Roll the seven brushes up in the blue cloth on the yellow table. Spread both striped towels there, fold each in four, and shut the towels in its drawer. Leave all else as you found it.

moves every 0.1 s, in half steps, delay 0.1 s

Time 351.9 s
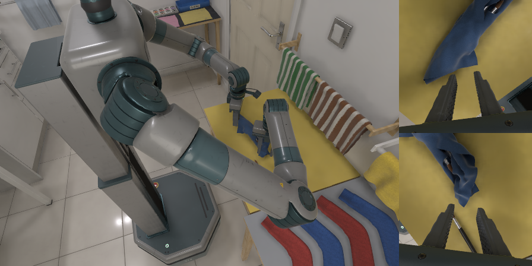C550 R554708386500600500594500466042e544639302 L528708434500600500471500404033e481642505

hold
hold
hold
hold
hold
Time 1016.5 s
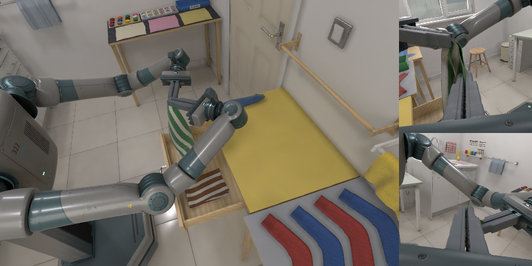C550 R460638404416517552552500585003e453653320 L458655413487521403401500513003e386670476

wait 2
R501498498499502498500 L500496500504498499500
R506500500497506497500e505488489 L505494504506496500500
R510500501495510496500 L508492507510494501500
R512502501495514496500e510490472 L512492508512492501500
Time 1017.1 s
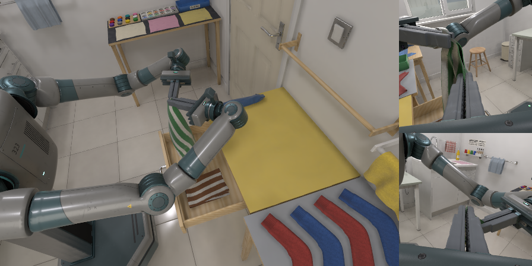C550 R461638404417518552553501585003e453653319 L458654413488522403401500512003e386670476

R516504503495516494500e509492471 L514492510516490501500
R518504503493518494500 L515492513518490501500
R519504506492520493500 L517490513521488500500
R521504506492522493500 L518490516521488500500
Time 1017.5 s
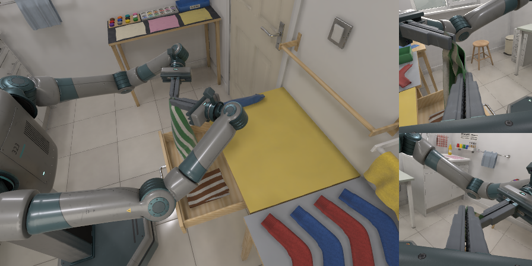C550 R463638405422522558560502580003e454652314 L460653415492529405400498508003e387666478

R521506506490522493500 L520488516523488500500
R523506507490524493500 L522488517522486502500
R525506505490526491500 L522488517525486501500e509454517
R525506507490526491500 L522488519525484501500
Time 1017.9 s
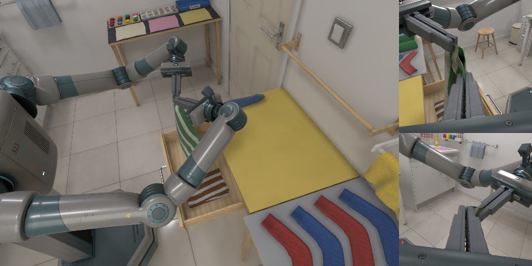C550 R467640407431529566570503571003e455653309 L464652418499541409400497500003e388659481

R527506508490526491500 L523486521527484502500
R527506508488526490500 L523486521527484502500
R527506508488528490500 L525486520527484502500
R527506506488528490500e501502484 L523488519527486502500
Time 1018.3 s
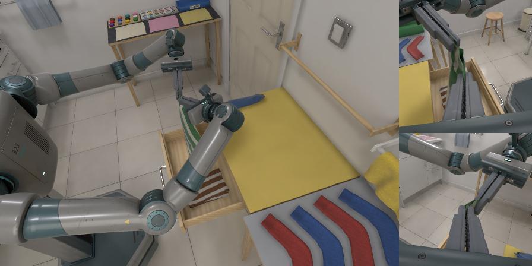C550 R471641408441535572578504562003e455653305 L467651421504552415400496492003e388654484

R527506506490526491500e500502485 L523488519525486501500
R527506506490526493500 L521488521525486501500
R527504506490524493500 L521488521525486501500
R525504505490524493500 L521488521525486501500
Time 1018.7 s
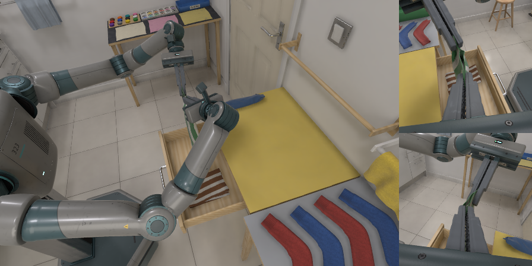C550 R476642410453542578586503550003e455654302 L471649424510563423401497485003e390647485

R524504503490522491500 L519488520523486500500
R522506502490522491500 L517488520520488502500
R521506500490520493500 L515488519518488501500
R519504499490518493500 L514488517516490501500
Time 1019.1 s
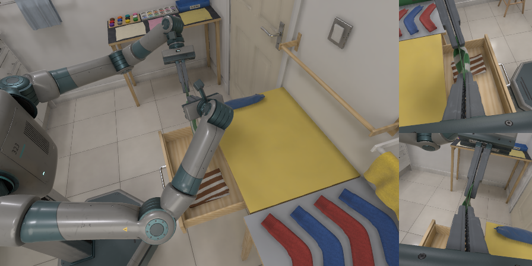C550 R479643411465547581592501539003e456653300 L475648427515572432403498477003e392641485

R517504499491514495500 L513488514515492500500
R513504498491512495500 L509490513513492500500
R509504497 L505492510
hold
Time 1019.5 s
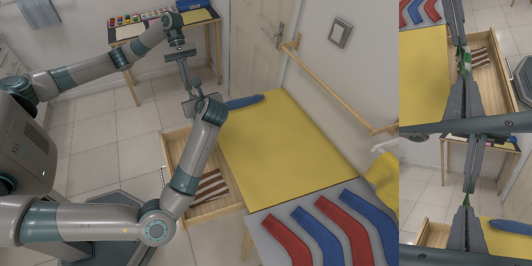C550 R482643413473551582595500531003e456652299 L477647429517577439404500473003e394637484

hold
R502502492498502499500
hold
hold
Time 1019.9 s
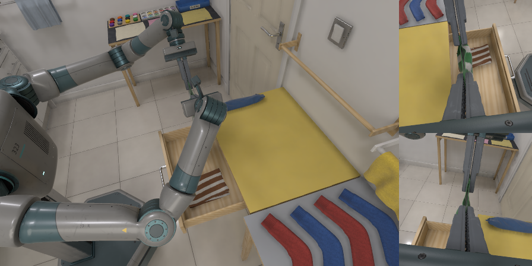C550 R482644413475552582596500529003e456652298 L478647429518579441404500471003e394637484

hold
hold
R500502492496500499500
hold
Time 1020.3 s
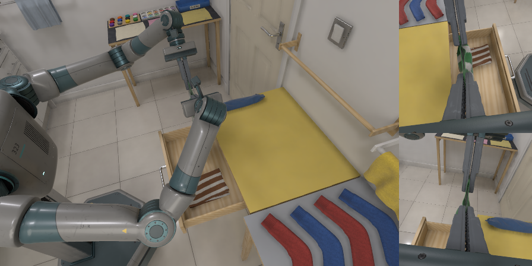C550 R483644413475551582596500529003e456652298 L478647429518579441404500471003e394637484

hold
hold
hold
hold
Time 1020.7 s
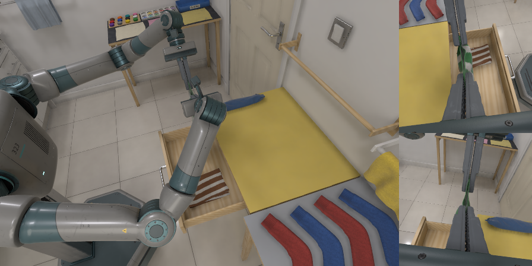C550 R483644413475552582596500529003e456652298 L478647429518579441404500471003e394637484

hold
hold
hold
hold
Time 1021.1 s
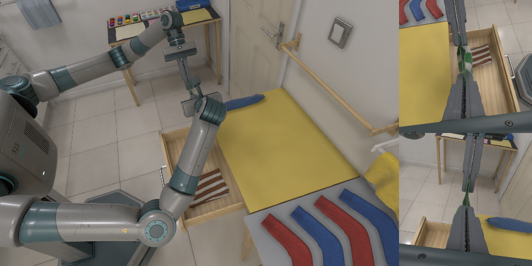C550 R483644413475552582596500529003e456652298 L478647429518579441404500471003e394637484

hold
L498496501
R500502494 L498496499
L499498498
R499502496 L499498496
R499500498 L498498493
L498498493
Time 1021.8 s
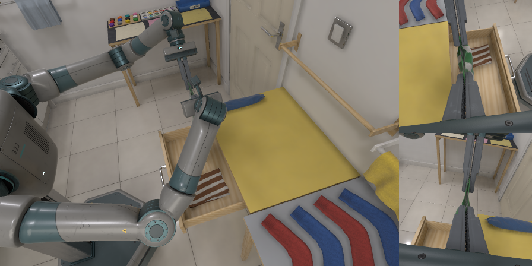C550 R483644413476552582596500529003e456652298 L478647429518579441404500471003e394637484

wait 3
R498498499
hold
L499498498
R504500499 L504498499
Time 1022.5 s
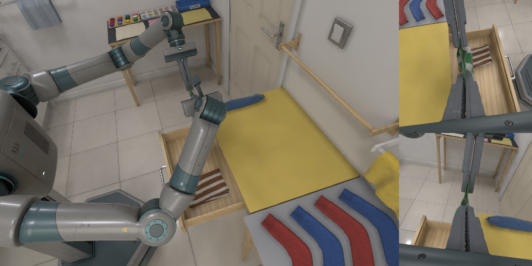C550 R483644413475553581596500529003e456651299 L478647428518579441404500471003e394637484

R510500501 L510500501
R518504501 L520502502
R526506504 L526506504
R532508505 L534508506
